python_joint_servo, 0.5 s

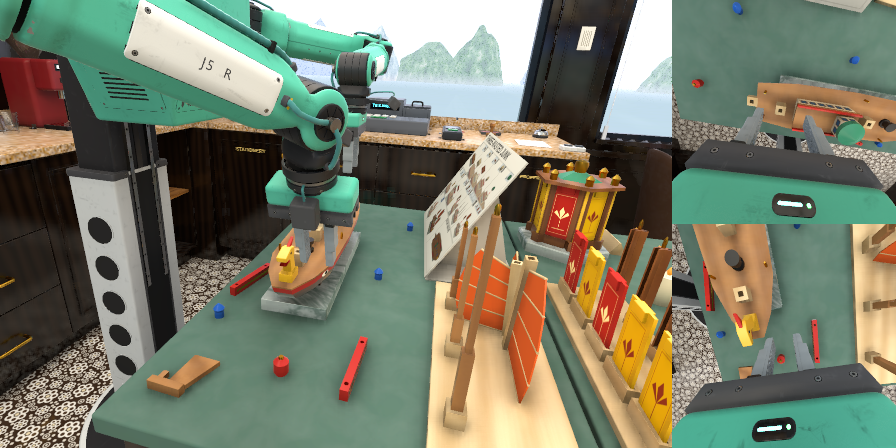R joints 93 66 -117 123 86 -55 -35, 446 -263 957, 0 27 -96, 100 1 1, 27. L joints 83 43 -98 131 -103 84 -89, 402 141 999, 1 0 -100, 2 -100 0, 59. Torso joints 734. Base. Camera 586 -742 1200, -22 91 -36, 97 25 4
right.servo_j([1.625, 1.145, -2.045, 2.152, 1.506, -0.967, -0.610])
right.gripper.move(0.027)
left.servo_j([1.446, 0.752, -1.713, 2.294, -1.804, 1.464, -1.555])
left.gripper.move(0.059)
torso.move(0.734)
base.move(0.000, 0.000, 0.000)

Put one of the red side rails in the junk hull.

right.servo_j([1.529, 0.927, -2.114, 1.852, 1.376, -1.005, -0.544])
left.servo_j([1.448, 0.752, -1.712, 2.298, -1.802, 1.466, -1.552])
torso.move(0.733)
